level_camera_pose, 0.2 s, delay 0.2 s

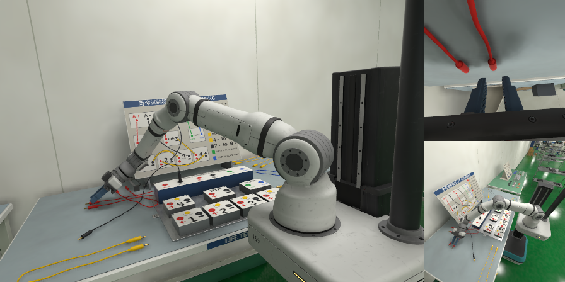R -497 380 932, -76 57 -30, 36 0 -93, 23. Base. Camera 421, -1 19 98, 100 7 0
R376595483424557470536500407023 B500500500

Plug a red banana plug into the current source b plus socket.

R376601483423556470536500407023
